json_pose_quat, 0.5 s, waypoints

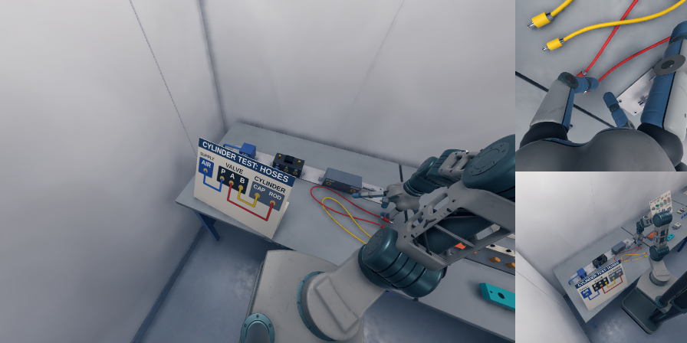R 454 -231 879, -1 0 -100, 99 -17 -1, 19, tips 0 -19 157, 124 0 138, 0 19 157, -125 0 138. Base. Camera 10 184 1544, 57 18 -80, 30 -96 0
{"arm": {"position": [0.454, -0.231, 0.879], "rotation": [0.003, -0.765, -0.644, 0.002], "gripper": 0.019, "thumb": [0.000, -0.019, 0.157], "index": [0.124, 0.000, 0.138], "middle": [0.000, 0.019, 0.157], "ring": [-0.125, 0.000, 0.138]}, "base": [0.000, 0.000, 0.000]}

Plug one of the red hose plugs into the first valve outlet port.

{"arm": {"position": [0.446, -0.280, 0.876], "rotation": [0.000, -0.805, -0.593, -0.001], "index": [0.125, 0.000, 0.138]}}
